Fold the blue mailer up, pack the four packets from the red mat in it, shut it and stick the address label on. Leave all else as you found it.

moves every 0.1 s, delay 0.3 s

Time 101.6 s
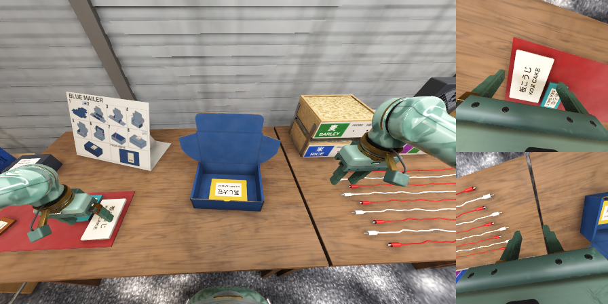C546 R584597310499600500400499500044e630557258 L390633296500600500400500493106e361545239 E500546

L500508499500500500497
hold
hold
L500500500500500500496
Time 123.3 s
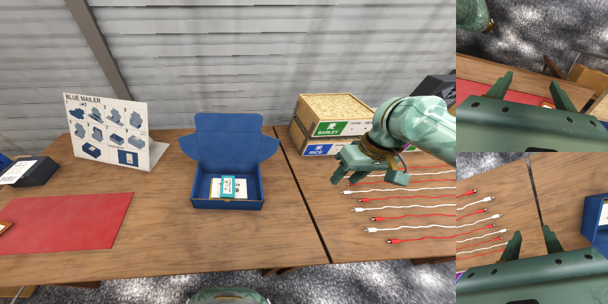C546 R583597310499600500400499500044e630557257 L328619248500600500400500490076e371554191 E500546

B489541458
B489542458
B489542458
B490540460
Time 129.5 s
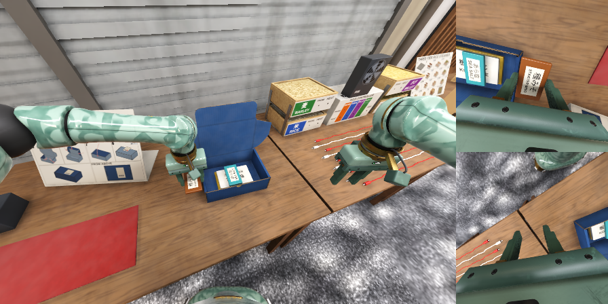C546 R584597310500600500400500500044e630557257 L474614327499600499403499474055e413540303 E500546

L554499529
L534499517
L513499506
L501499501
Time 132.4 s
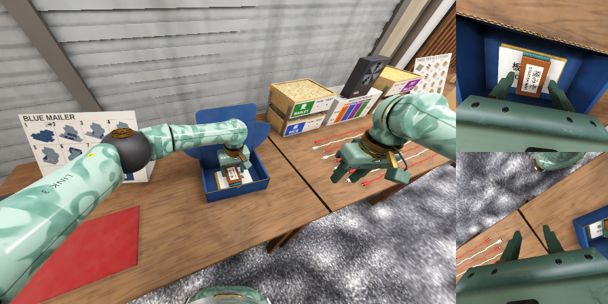C546 R584596311499600500400499500044e631552258 L504630346500600500403500474069e447560305 E500546

R500489500e499480499 L500491500e507499490
R500496500e500491500 Le505504494
Re500499500
hold
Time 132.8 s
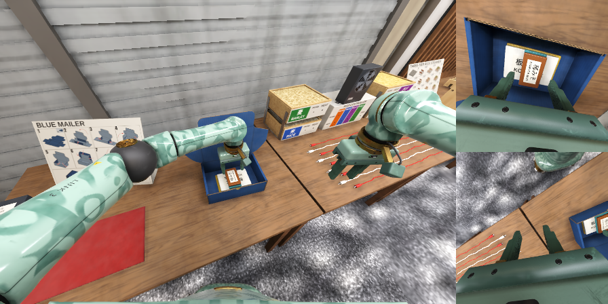C546 R584597314499600500400499500044e631550261 L504632349500600500403500474069e449566303 E500546

R500499500
hold
R491496508501500500500 L495495497
R476490524503499501500 L487487494
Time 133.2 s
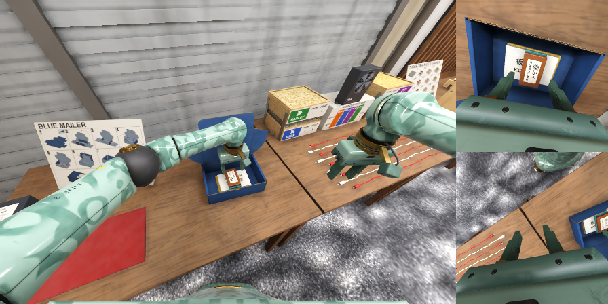C546 R584597314499600500400499500044e631550261 L504632349500600500403500474069e449567303 E500546

R464486536505499502512 L481482492499500500505
R460484539506499503500 L478480491
R460484539506499503513 L479479490500500500507
R461484539506499503500 L480479489
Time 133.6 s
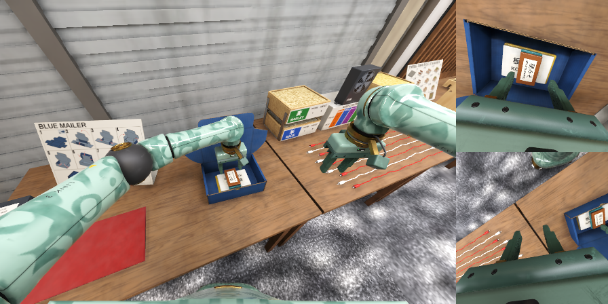C546 R575594323497600503400497499056e625551270 L499628347500600500403500474074e442566304 E500546

R461484539507499503512 L480479490499500500507
R461484539507499503500 L479479490
R461484539506500503513 L479479490499500500507
R461484539506500503500 L479479490
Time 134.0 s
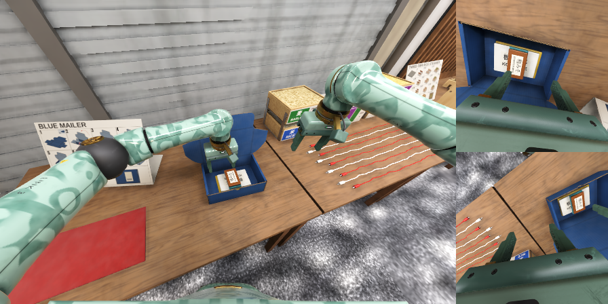C546 R559588340493599511400493498081e612550286 L491619343500600501403500474088e429562305 E500546

R461484539507499503512 L480480490500500501507
R461484539507499503500 L480479490
R461484539507499503504 L480479490499500500508
R461484539507499503500 L479479491
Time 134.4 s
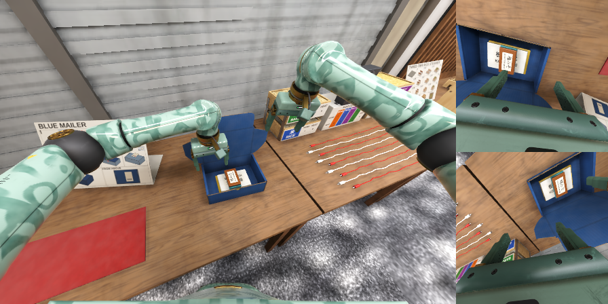C546 R542582358489598519401489496106e596548298 L482611339500600501403500474102e419556304 E500546

R470488530505499502500 L484484493
R486494514503500501500 L493492496
L499498498
R502499500
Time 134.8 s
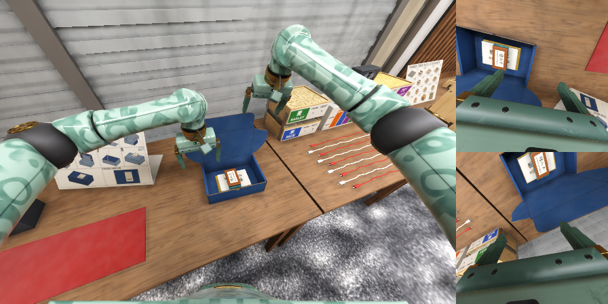C546 R527576373485595526401486494110e578545305 L474603335500600500403500474110e410551302 E500546

hold
R498505501 L499500499502501500500
R496516503 L498502498507502501500
R496520499 L497503497510503501500
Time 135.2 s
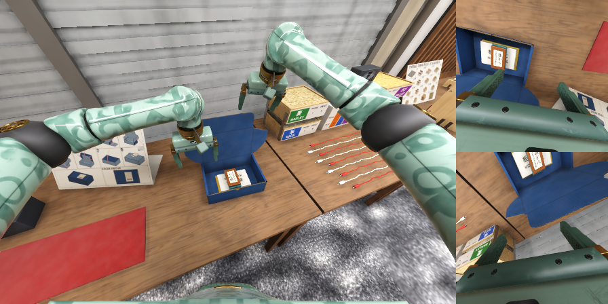C546 R526576374485595527401486494110e576545305 L473602335500600500403500474110e409551302 E500546

R500515491 L496504496511504501500
R504509483 L496504495511504501500
R507509478500500501500e521514493 L496504495511504501500e491510494
R507514476 L496504496511504502500
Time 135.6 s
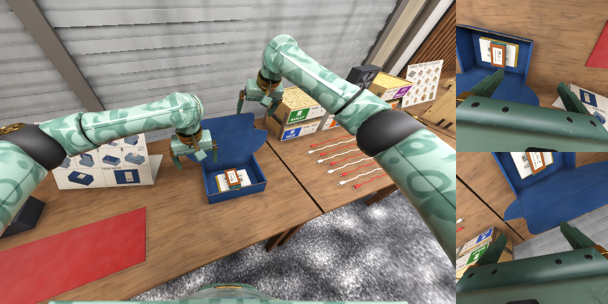C546 R525582373485595528401486494110e577549305 L472604334499599512402502479110e406552300 E500546

R507521477 L496504498510504502500
R507530478 L496504498510504501500
R506539481 L496505498510504501500
R505543488 L496506498510504501500
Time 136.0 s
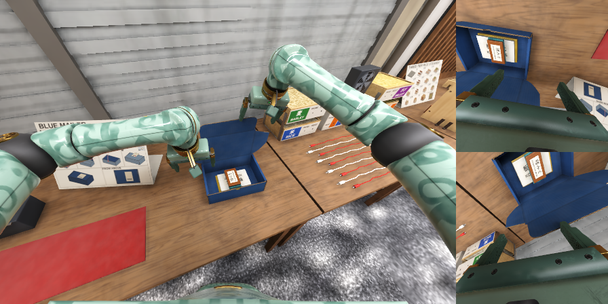C546 R528584364481594529402482494110e587554302 L470605333498596528401502485110e402556298 E500546

R503540493 L496504498511504501500
R501537498 L496504496511503501500
R499534505 L496504496511503501500
R499515504 L496504497511504502500
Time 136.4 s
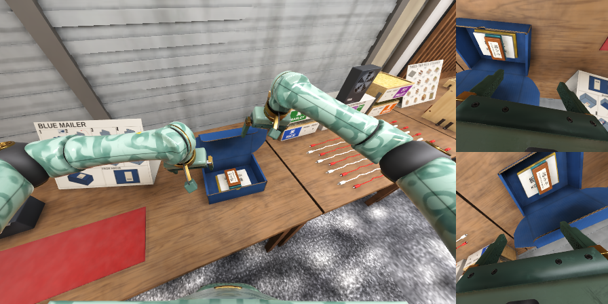C546 R530599357483594528401484494110e592562297 L469607331499590543400503491110e399559294 E500546

R502481496 L496504497511504502500
R510475491505496499500 L496506506508503501500
R521502492512488499500 L497509522
R523529504516482498500 L499512534
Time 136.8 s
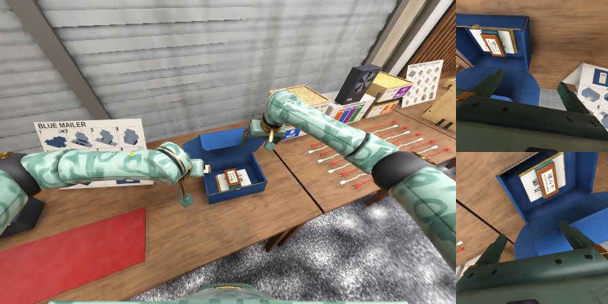C546 R530604357484595527401485494110e591564296 L467609330500582557400502497110e396563291 E500546

R516535523518480498500 L500512538
R504531535517480498500 L498512539
R498528539516483498500 L497512538
R497520531512488499500 L498509529
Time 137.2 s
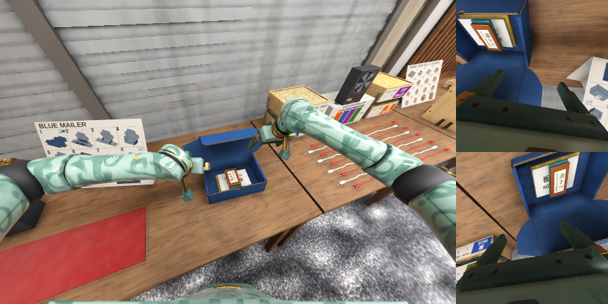C546 R537611360477588543405491469110e600572288 L466614342500580560400501498110e396565291 E500546

R499509515 L500503514
R500501504502499500500
L500499499501500500500
R500500499501500500500
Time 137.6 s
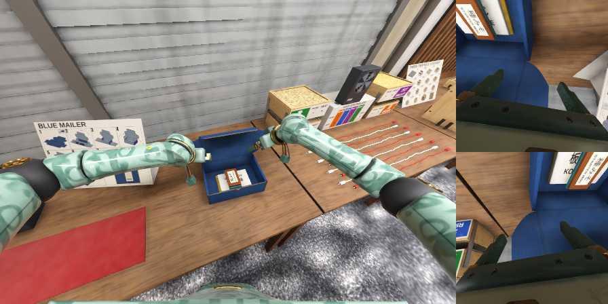C546 R537619372471580552412499452110e596578287 L466617354500580559400501498110e400567292 E500546

R500500500
hold
hold
hold
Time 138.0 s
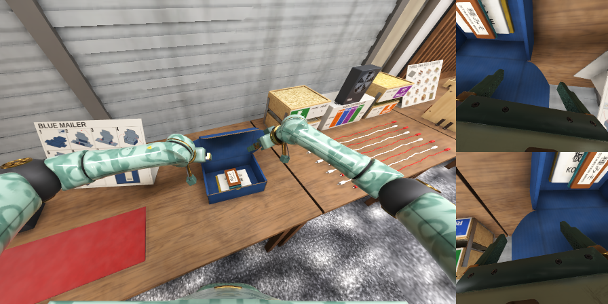C546 R537620372471580552412499452110e596578287 L466617354500580560400501498110e400567292 E500546

R499499499
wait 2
R500499500
hold
R499499501 L500499501501500500500
R495500508503500501500 L501500509504500501500
R490501515506499502500 L502501517506500501500
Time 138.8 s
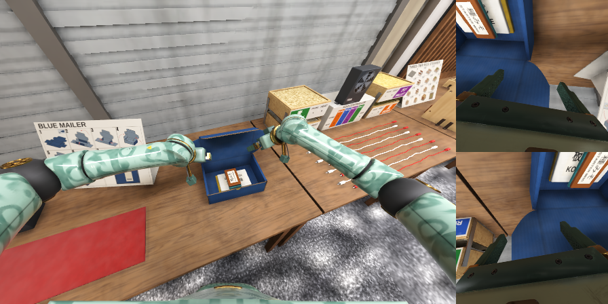C546 R537619373471580552412499452110e596578287 L466617354500580560400501498110e400567292 E500546

R490501514505499501500 L503501517504500501500e508499505
R490499509 L504500513
R493498503 L505499507501500500500
R494499497500501500496 L505499500501500500496
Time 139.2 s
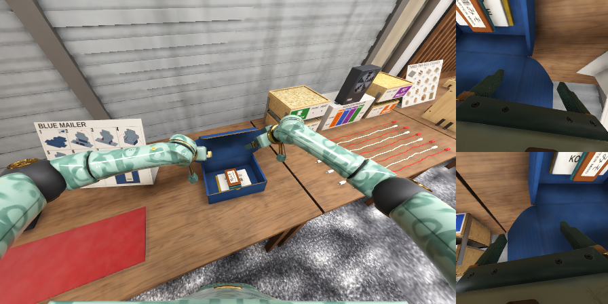C546 R533620377469576556413500451110e593579289 L466618360499576564400500498110e402567294 E500546

R499500491500503500500 L505499492500498500500
R501500485499505500500 L506500485498495500500
R502500481498506500500 L508499482497494499500
R502500480498507499481 L508499482497493499481
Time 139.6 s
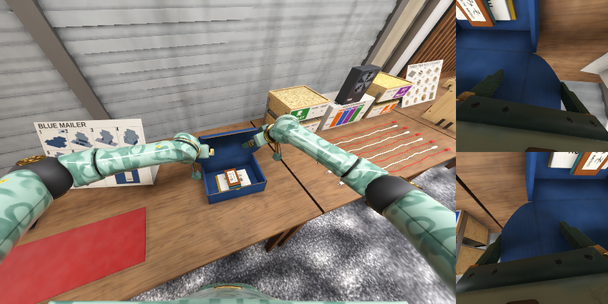C546 R532620377470576557412501453107e592579289 L468618360497576565400499497107e404568294 E500546

R501499482497508499500 L509499484497492499500
R498500484496508499471 L510500486496492499471
R496500487496507499500 L510499490496493499500
R493501489497506499471 L511500493497494499471
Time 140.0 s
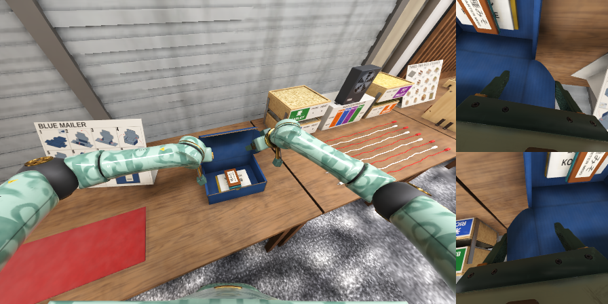C546 R533620370477578558407501463088e594581287 L470618354491579561401500486088e407569296 E500546

R492500492498507499500 L511499496498494500500
R492500495498507500482 L509500499498493500482
R495499498499510500500 L505499501499490499500
R498499499500512500500 L502499500500488500500
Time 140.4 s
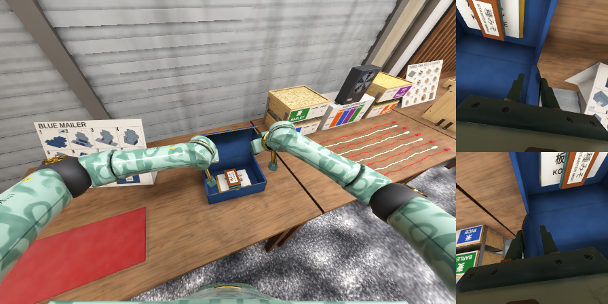C546 R531620365485581556404501473032e592582287 L474618350486581557403500476032e413570298 E500546

R499499499500508500500 L500499500500492500500
hold
hold
R500499500500500500485 L500499499500500500485
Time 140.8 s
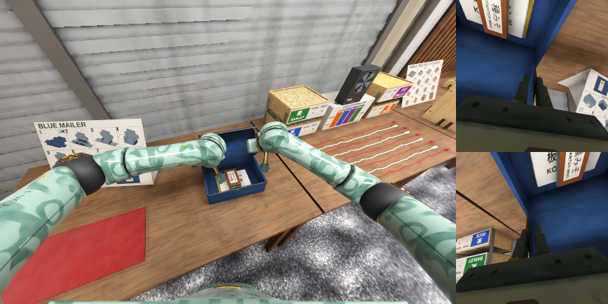C546 R530620365492582557401500486015e588583288 L476618350479582553407500463015e419570299 E500546

hold
hold
hold
hold
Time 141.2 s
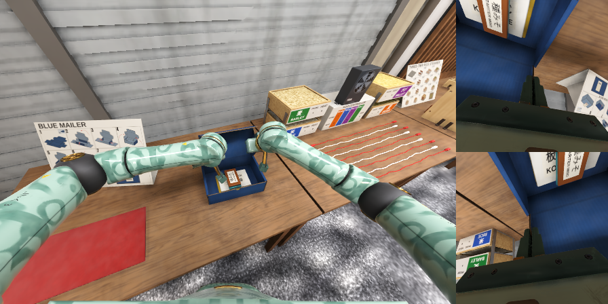C546 R530620365492582557401500486002e588583288 L476618350478582553407500462002e419570299 E500546

hold
R501503495508500502500 L501504495508500502500
R502508490516500504500 L502508491516500504500
R503512486522500506500 L504512487522500506500e506517493
R504514486524500507500 L504514487524500506500e509527488
R503517488526500507500 L504517488527501507500e511539479
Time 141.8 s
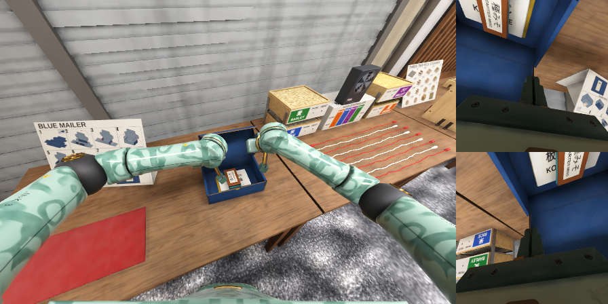C546 R530621364491577563401499487002e592587283 L476619349476577559407501462002e419573298 E500546

R502518489527500507500 L503518489527501507500e512543474
R501517490524500507500 L503516490525500506500e513538474
R500515492520499505500 L503514492521500505500e512530477
R500510495511499503500 L502508495513501503500e507517485
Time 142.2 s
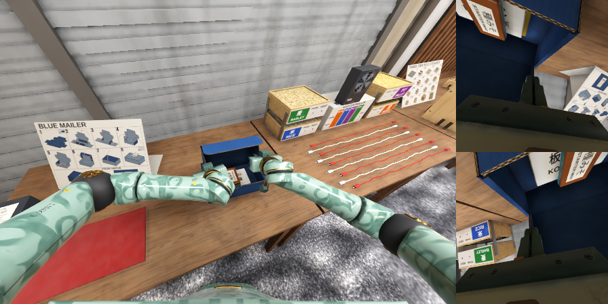C546 R532627359485547587401495486002e597598267 L477626345470548583407505464002e424588291 E500546

hold
R499502499500500500500
R499501499
hold
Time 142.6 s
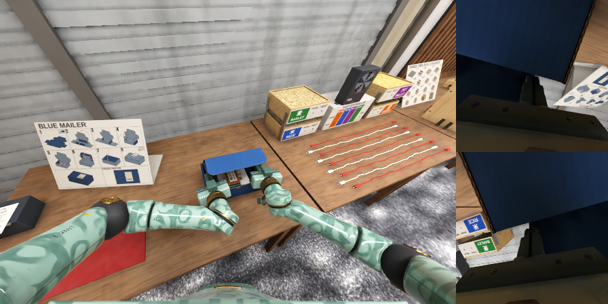C546 R532632356482524595402492483002e596603260 L478631342467525591407507465002e427596284 E500546

R499501499500500499522 L501499500501501499500
R499501498
R501500495
R508497486
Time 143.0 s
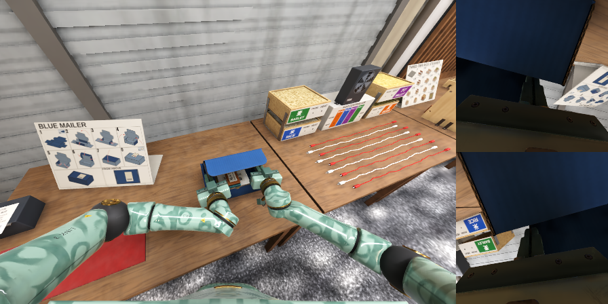C546 R532632356482524595402492484002e595603260 L478631342467525591407507465002e427596284 E500546

R515495477499498499500
R522492478495490492500
R526489487490482483500
R526484496488477479500 L500499500
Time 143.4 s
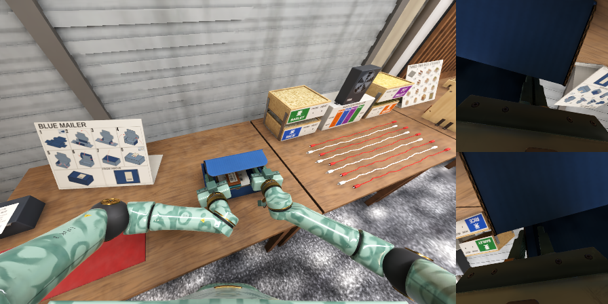C546 R534632352482525595402493483024e600602255 L478631342469525592406508466002e427595284 E500546

R524479501488476479500
R521472504488478479500
R512469503488478480508e517434525
R505469505488478479500
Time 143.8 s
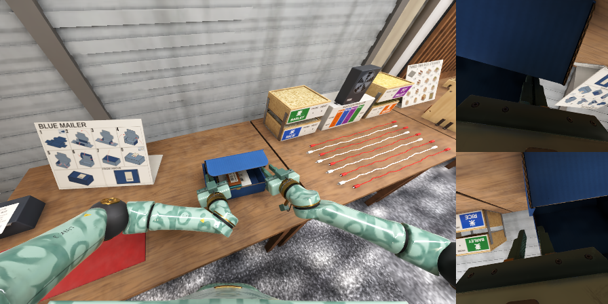C546 R543626347465543583410510457026e619579262 L479631342471526592405508468003e426595285 E500546

R501468506488478479516
R499466507488477479500
R496466506487476479516
R487471505487476478500
